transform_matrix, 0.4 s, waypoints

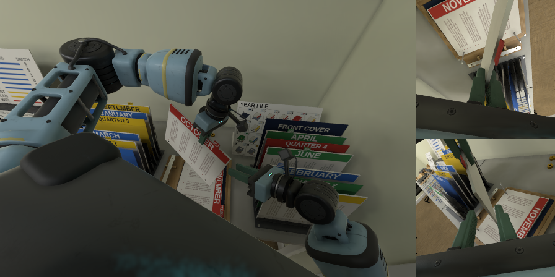R 369 94 284, 18 91 -37, 90 -30 -31, 30. L 401 231 321, -10 30 -95, -97 19 16, 5. Base. Head 30 45. Camera 103 40 681, 61 35 -71, 50 -87 0
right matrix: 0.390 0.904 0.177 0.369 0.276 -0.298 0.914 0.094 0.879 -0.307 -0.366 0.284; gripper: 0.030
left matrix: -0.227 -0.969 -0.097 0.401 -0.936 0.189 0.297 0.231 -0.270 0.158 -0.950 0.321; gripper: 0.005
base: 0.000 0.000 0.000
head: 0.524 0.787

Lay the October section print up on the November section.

right matrix: 0.253 0.964 0.081 0.382 0.507 -0.204 0.837 0.115 0.824 -0.170 -0.540 0.316
left matrix: -0.259 -0.962 -0.087 0.405 -0.922 0.220 0.319 0.229 -0.288 0.163 -0.944 0.322; gripper: 0.000
base: 0.000 0.001 -0.001
